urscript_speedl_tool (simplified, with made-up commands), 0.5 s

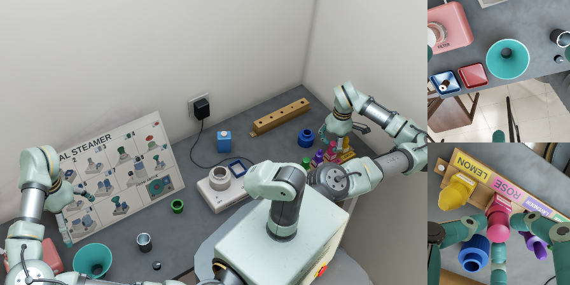R 396 1274 1040, 0 100 0, -84 0 -54, 29, tips 0 -23 146, 20 11 146, -20 11 146. L -419 1093 650, 0 100 0, 70 0 72, 142, tips 0 82 147, 71 -41 147, -71 -41 147. Base. Camera 1378, -1 77 64, 100 2 0

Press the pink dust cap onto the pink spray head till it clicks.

right: speedl(in_tool([0.000, 0.000, -0.028, 0.00, 0.00, 0.00]), a=5)
right: rq_move(224)
right: set_thumb([0.000, 0.014, 0.000])
right: set_index([-0.013, -0.006, 0.000])
right: set_middle([0.013, -0.007, 0.000])
left: speedl(in_tool([0.000, 0.000, 0.000, 0.00, 0.00, 0.00]), a=5)
left: rq_move(0)
left: set_thumb([0.000, 0.000, 0.000])
left: set_index([0.000, 0.000, 0.000])
left: set_middle([0.000, 0.000, 0.000])
set_base([0.000, 0.000, 0.000])
